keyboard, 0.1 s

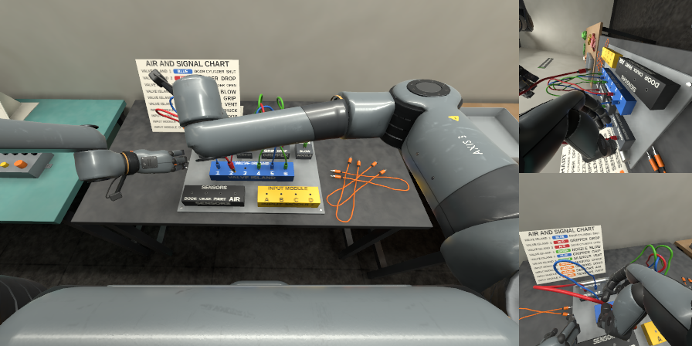R -163 400 397, -54 84 9, 51 23 83, 0, tips 18 35 108, 24 52 109, 6 45 63, -14 43 56. L -290 559 401, 2 73 68, -100 4 -1, 29, tips 16 -24 123, 26 -69 125, 6 -70 124, -15 -70 121. Base. Head 0 57. Camera 713, 0 84 54, 100 0 0

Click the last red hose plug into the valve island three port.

R> d8 f7 s1 k1 j2 L> d9 r5 s16 e2
